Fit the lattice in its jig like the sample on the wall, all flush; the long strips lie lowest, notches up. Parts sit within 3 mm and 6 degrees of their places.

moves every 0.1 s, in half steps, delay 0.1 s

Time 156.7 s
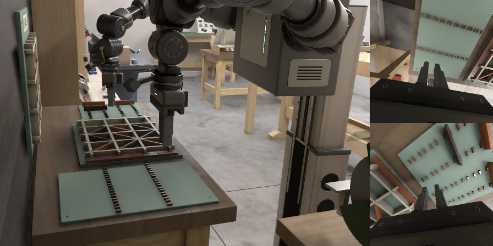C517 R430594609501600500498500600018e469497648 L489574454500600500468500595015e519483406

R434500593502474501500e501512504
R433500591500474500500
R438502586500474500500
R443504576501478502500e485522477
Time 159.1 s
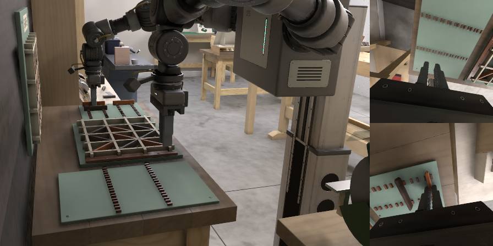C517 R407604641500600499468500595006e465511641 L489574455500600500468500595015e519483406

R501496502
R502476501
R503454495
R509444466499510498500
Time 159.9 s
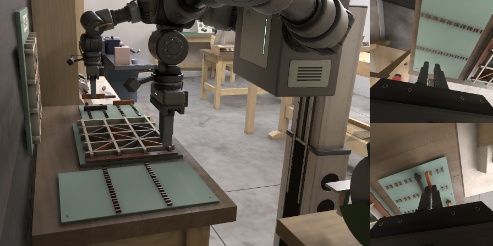C517 R410593630501600500479500598006e466504642 L489574454500600500468500595015e519483406

R527500388499536496500e485490465
R527500389499536496500e485490457
R529502387498536494500e483494451
R527500388498536494500e483500444
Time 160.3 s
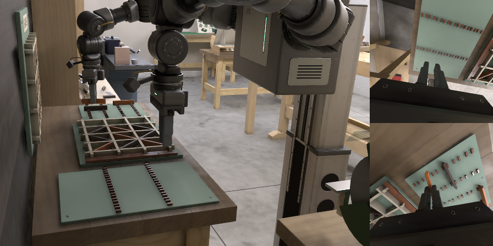C517 R415593608504600499504501600006e463502635 L489574455500600500468500595015e519483406

R525498388499536496500e484494440
R527500388501536496500e484498434
R525500390499534496500e487502435
R524502401498530494500
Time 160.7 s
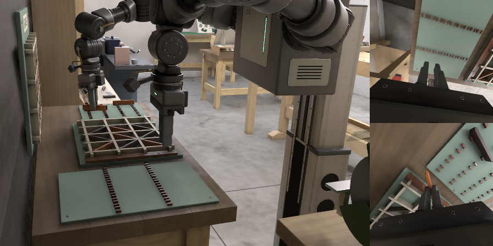C517 R420593585506600497528501596006e459502624 L489574454500600500468500595015e519482406

R520504415499526496500e492504446
R515512439499516498500e495500456
R509516460e497500468
R504512480e498504486
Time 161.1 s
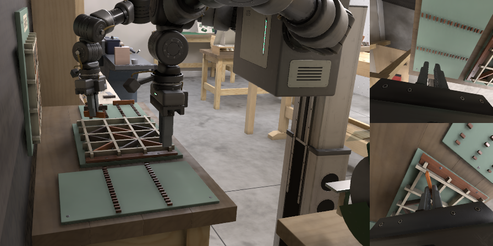C517 R424594568508600496544500590006e458503612 L489574454500600500468500595015e519483406

R503506495
hold
hold
hold
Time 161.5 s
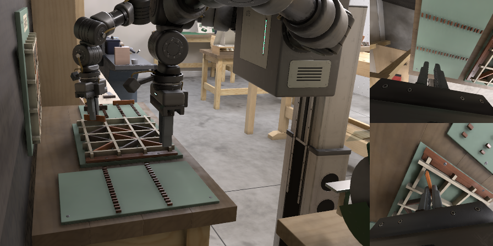C517 R424596565508600495545500590006e457503610 L489574454500600500468500595015e519483406

R500506500
R498512501
R499516502
R497514503
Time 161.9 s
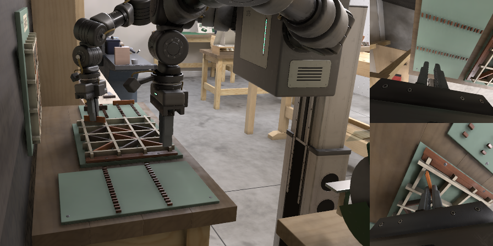C517 R424597565508600496544500590006e457504610 L489574454500600500468500595015e519483406

R499516502504500505500
R500520500505500511500
R502522499506500513500
R502520499505500511500
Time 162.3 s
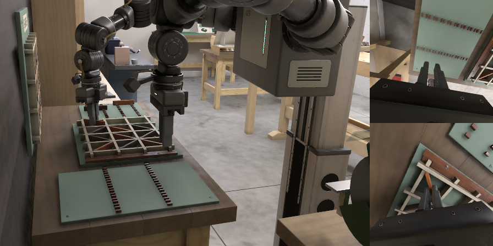C517 R424601566504600498544500590006e457506610 L489574454500600500468500595015e519483406

R500512500
hold
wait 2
R502502499500500500512
hold
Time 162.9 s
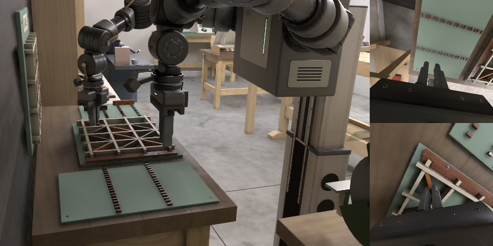C517 R424603566500600500545500590006e457507610 L489574454500600500468500595015e519483406

hold
hold
hold
hold
R498486501
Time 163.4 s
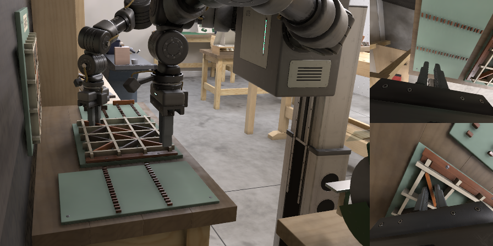C517 R424603566500600500544500590018e457507610 L489574454500600500468500595015e519483406

R499462502
R494452523500492500500
R490460557500478500500
R484474584500468500500
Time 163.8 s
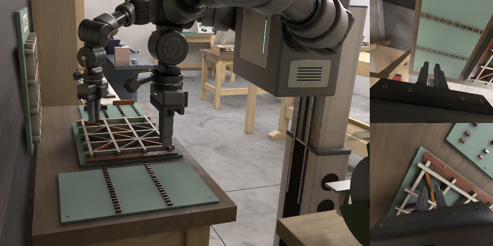C517 R424596568500600500541500591018e458503612 L489574454500600500468500595015e519483406

R483488597500462500500
R480498600500462500500
R480502600500462500500e515482556
R481500596500462500500e515482550
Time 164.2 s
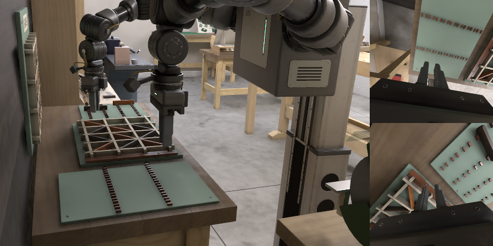C517 R420594587500600500517500599018e460500625 L489574455500600500468500595015e519483406

R481498598500462500500e515492550
R481498598500462500500e516506552
R482500599500460500500e517506549
R483504595500462500500e514512540
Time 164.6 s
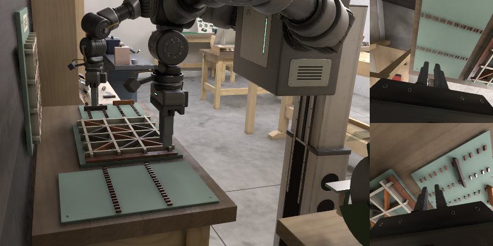C517 R416594606500600500491500600018e463498635 L489574454500600500468500595015e519483406

R482506587500464500500e512516534
R487512569500474500500
R491520547502486501500
R495518525502494501500
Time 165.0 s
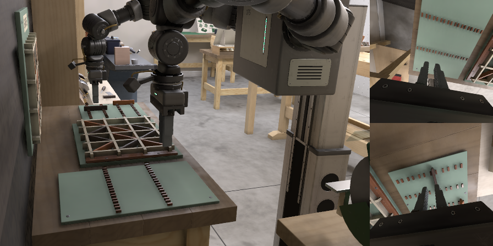C517 R413596623500600499470501595018e466500642 L489574455500600500468500595015e519483406

R497510509
hold
hold
hold
R502518499
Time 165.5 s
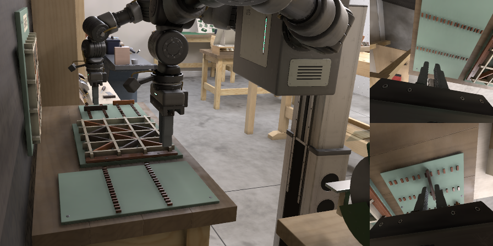C517 R413598625500600500468500595018e466502642 L489574454500600500468500595015e519483406

R501534498
R499534498
R498518499498500501500
R500508500
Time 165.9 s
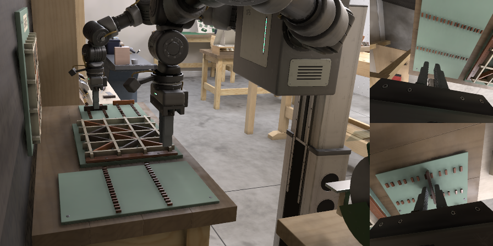C517 R413603624500600500468500595018e465505641 L489574454500600500468500595015e519483406

hold
R502498499500500500500
R500498500500500500482
hold
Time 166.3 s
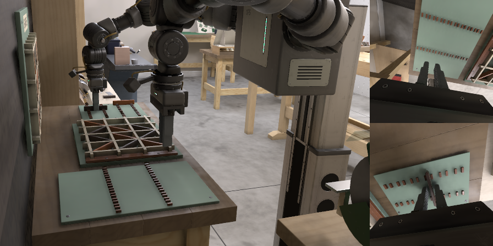C517 R413604624500600500468500595018e465506642 L489574454500600500468500595015e519483406

hold
hold
R500496500
R502474499
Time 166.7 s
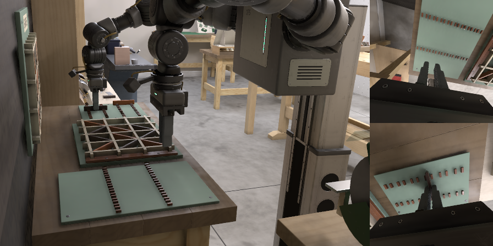C517 R413604624500600500468500595006e465506642 L489574454500600500468500595015e519483406

R505452494500498500500
R517444472501488498500
R533454444503476497500
R543472422503466497500
